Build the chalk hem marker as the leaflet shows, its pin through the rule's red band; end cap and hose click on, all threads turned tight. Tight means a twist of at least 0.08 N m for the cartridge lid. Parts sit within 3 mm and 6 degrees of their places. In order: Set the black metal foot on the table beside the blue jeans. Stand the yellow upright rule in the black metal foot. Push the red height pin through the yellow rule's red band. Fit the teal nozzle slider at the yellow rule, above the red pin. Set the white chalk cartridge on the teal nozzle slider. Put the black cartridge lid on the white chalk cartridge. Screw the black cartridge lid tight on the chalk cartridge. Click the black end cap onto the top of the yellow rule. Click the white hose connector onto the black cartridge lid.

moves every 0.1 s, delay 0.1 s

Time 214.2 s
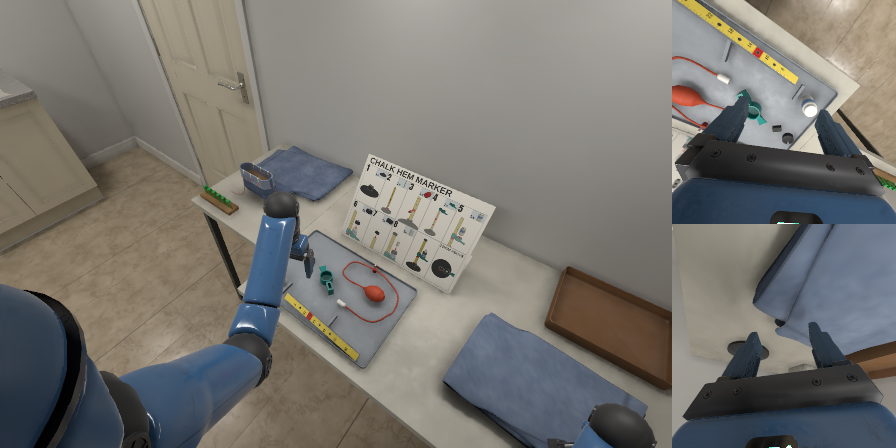C546 R639699269546588489500512599067e552659224 L469684380500600500405500531094e458646304

R551504468501518489500
R551504467501518489496
R551505466501518489500
R550505467500517490497
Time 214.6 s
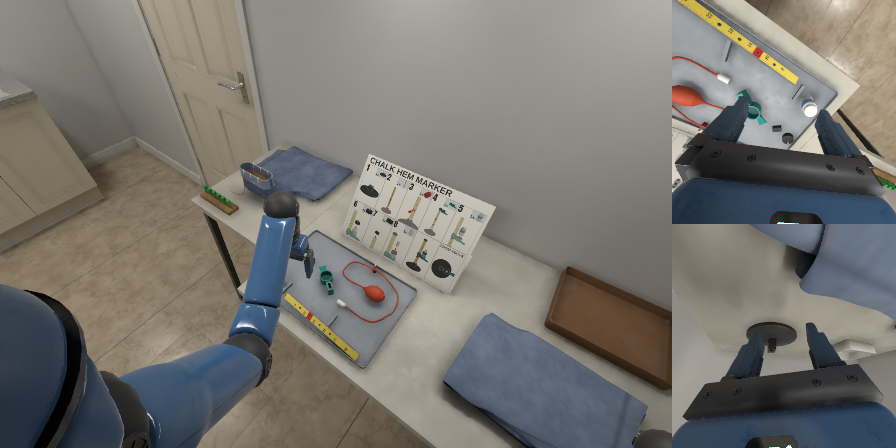C546 R662702254555581477529508595060e560658229 L469684380500600500405500531094e457646304

R550504467500517490500
R548503468500516490500
R541503473500513491500
R532502480500510493500
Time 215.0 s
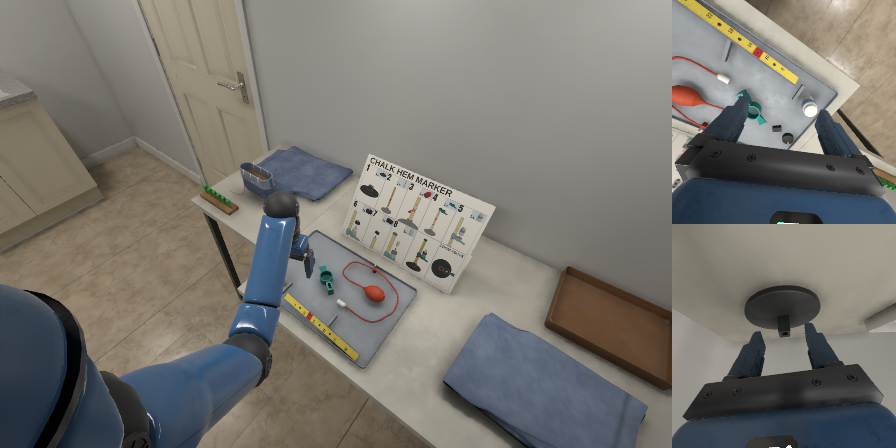C546 R682704240558573463552502586057e573656233 L469684380500600500405500531094e457646304

R517500490500506496500
R505499497500502499497
hold
R500499501
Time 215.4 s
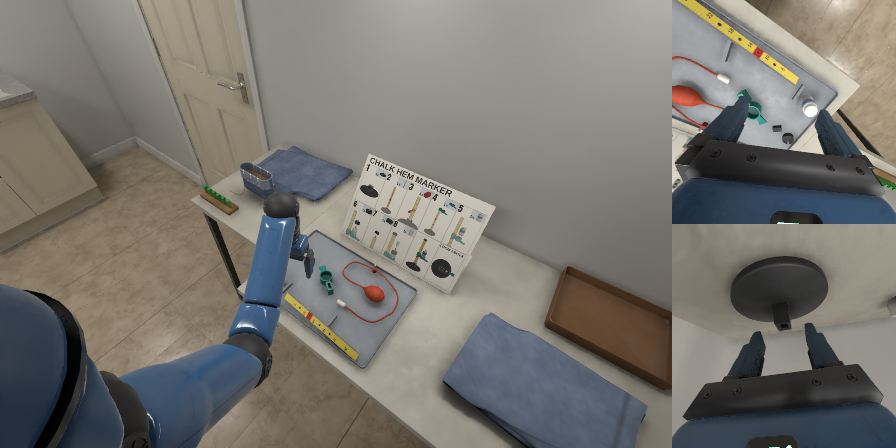C546 R686704237558571460556500583054e577655234 L469684380500600500405500531094e457646304

hold
hold
hold
hold
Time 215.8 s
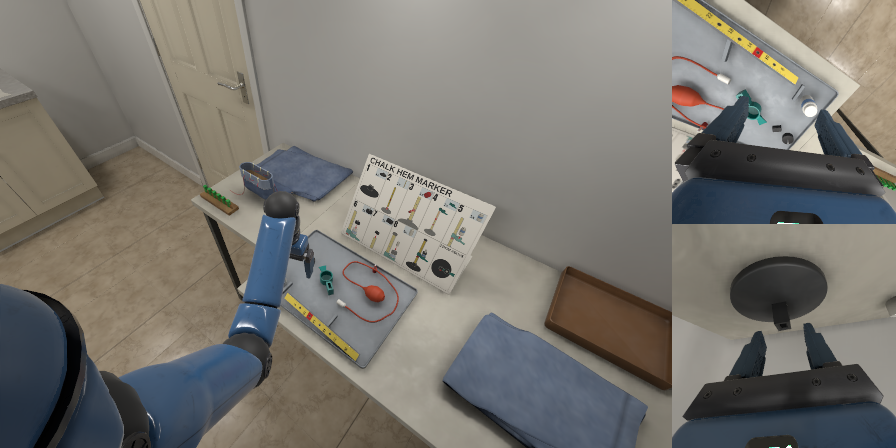C546 R686704237558571460556500583054e577655234 L469684380500600500405500531094e457646304

R503511498500499499484
R505521496500499499476
R507519495
R507512495
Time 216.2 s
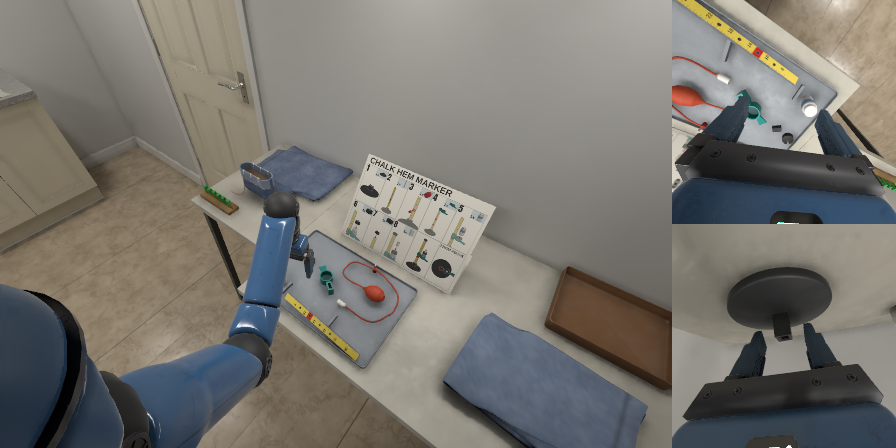C546 R689710236559570461555500583053e579654234 L469684380500600500405500531094e458646304

R504506497
R501502499
hold
R500499500500500500470
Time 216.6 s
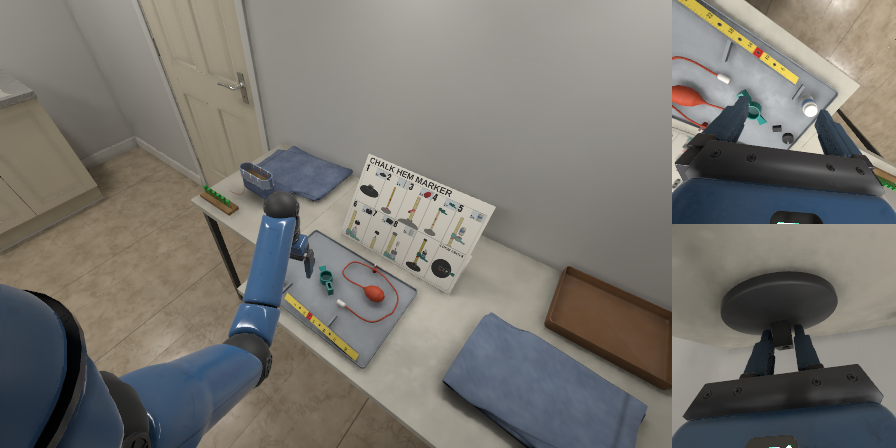C546 R690712235559570461555500583030e580654234 L469684380500600500405500531094e457646304

hold
hold
hold
R501499499
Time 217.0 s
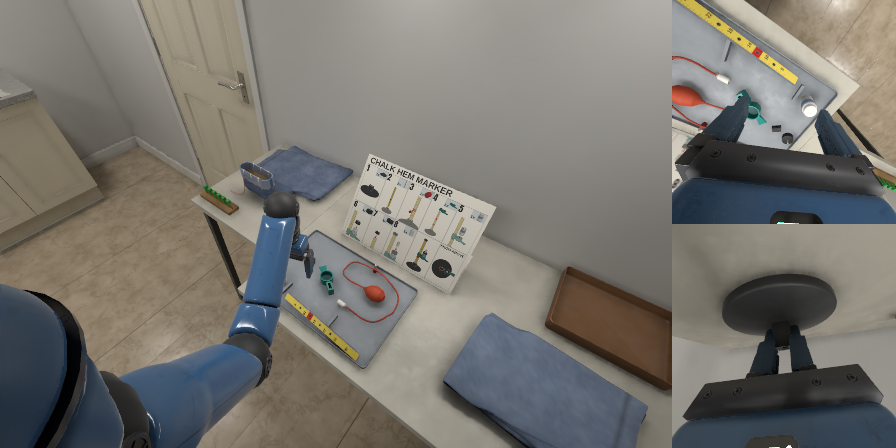C546 R689712235559571461555500583021e580654234 L469684380500600500405500531094e458646304

hold
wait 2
R501486500
R499472501
R493458507
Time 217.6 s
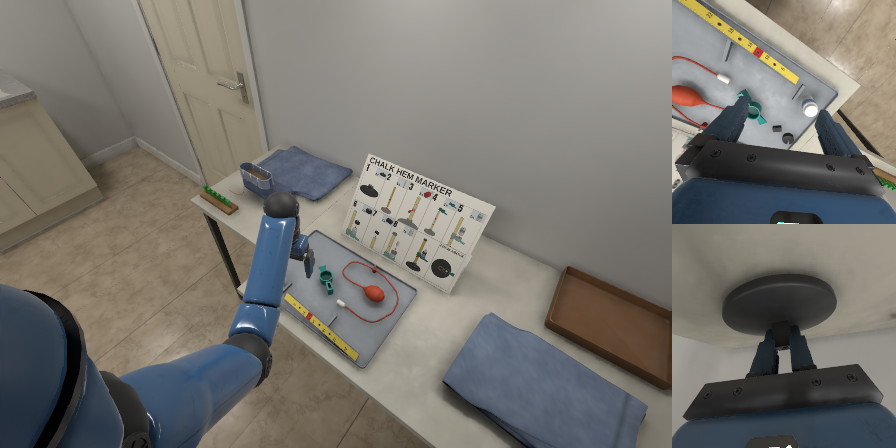C546 R688709235557572461556501583021e578654234 L468683380500600500405500531094e456646304

R481450515499499497500
R468456525499495498500
R463466535500489498500
R460482541500484499500
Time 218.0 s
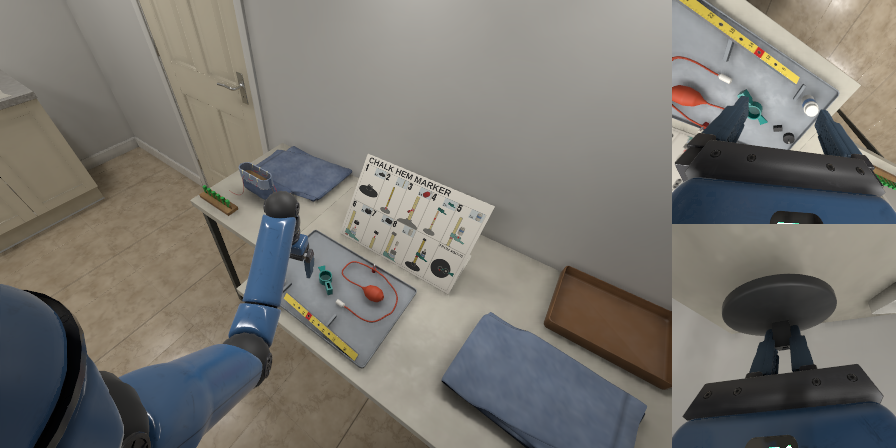C546 R676695246560572466548501588021e568657232 L468683380500600500405500531094e457646304

R462491544500481499500
R461495545500479500500
R460494545501478500500
R459494545501479500500
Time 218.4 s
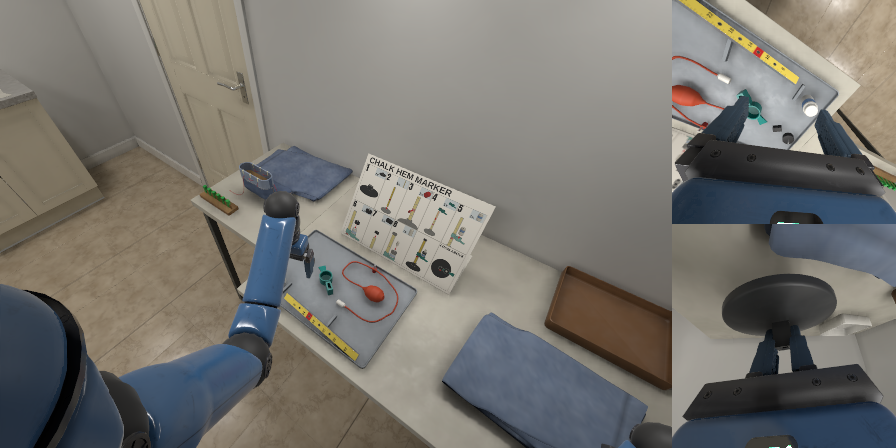C546 R658695265566574487519501598021e554658226 L468684380500600500405500531094e456646304

R457493544500478500500
R454491543501476499500
R452489539501474498500
R449486535501472498500
